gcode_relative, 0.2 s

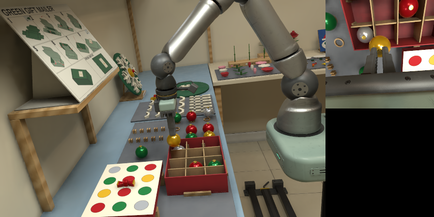R 483 114 145, 0 0 -100, 1 100 0, 9. Base. Camera 384 972 551, 13 -93 -35, -99 -8 -14

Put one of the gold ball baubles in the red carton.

G91 G1 X-3.6 Y38.6 Z-0.5 A0.0 B0.0 C0.0 S6.5
